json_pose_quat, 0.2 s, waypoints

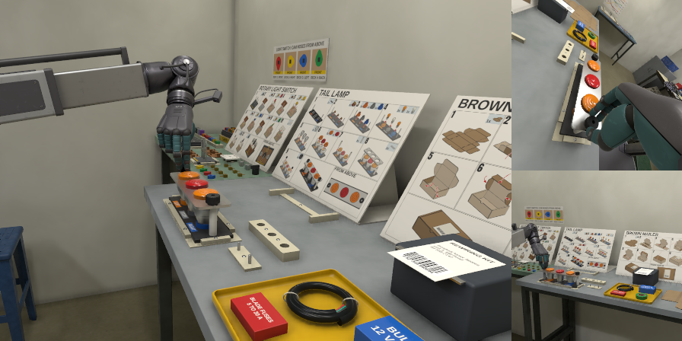R 642 142 91, 1 1 -100, -6 -100 -1, 17, tips 14 31 122, 24 64 123, 6 63 123, -8 29 65, -17 31 57. Base. Camera 727 -732 282, 9 97 -23, 100 -9 3
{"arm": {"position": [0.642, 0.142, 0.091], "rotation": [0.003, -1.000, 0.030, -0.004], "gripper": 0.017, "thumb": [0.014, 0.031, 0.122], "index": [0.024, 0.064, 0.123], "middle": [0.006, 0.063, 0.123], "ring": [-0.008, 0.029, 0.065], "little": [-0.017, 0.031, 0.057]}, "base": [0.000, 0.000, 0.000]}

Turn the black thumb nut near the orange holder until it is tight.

{"arm": {"position": [0.642, 0.141, 0.091], "rotation": [0.004, -0.999, 0.040, -0.001], "gripper": 0.003, "thumb": [0.017, 0.045, 0.118], "index": [0.023, 0.057, 0.121], "middle": [0.006, 0.056, 0.120], "ring": [-0.008, 0.029, 0.063]}}
